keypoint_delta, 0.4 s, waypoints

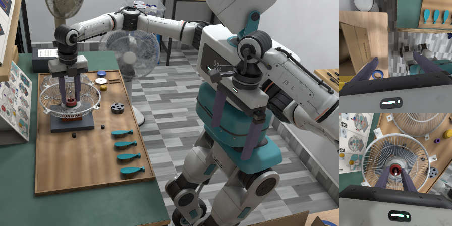R -300 758 1103, -1 100 0, 86 1 51, 41. L 218 558 696, 0 100 0, -45 0 89, 128. Base. Camera 865, 6 58 81, 99 -10 0

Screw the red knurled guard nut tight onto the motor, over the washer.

R499500499507500551498500454 L500500500 B500500500
